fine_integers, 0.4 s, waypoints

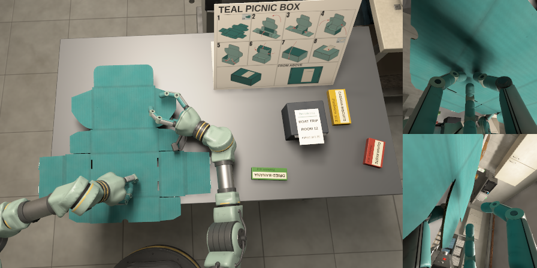R 765 -128 85, 57 82 -6, 15 -3 99, 51, tips 0 -36 146, 28 16 145, -28 16 145. L 522 -27 32, 18 -28 -94, 49 85 -16, 16, tips 0 16 147, 14 -8 146, -14 -8 146. Base. Camera 419 -253 1016, 25 -1 -97, -5 -100 0
76546,-12801,8493,7631,19377,19090,5100,0,-3646,14562,2771,1609,14480,-2768,1602,14481,52238,-2736,3248,7084,27807,-3398,1578,0,1565,14654,1399,-794,14633,-1388,-784,14635,0,0,0

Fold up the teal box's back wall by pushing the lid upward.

75249,-12500,9403,5706,18883,19293,6232,0,-4079,14728,3371,1909,14680,-3349,1852,14662,52737,-3052,831,7064,27758,-3331,1665,0,1690,14692,1430,-765,14683,-1419,-756,14685,-6,7,3
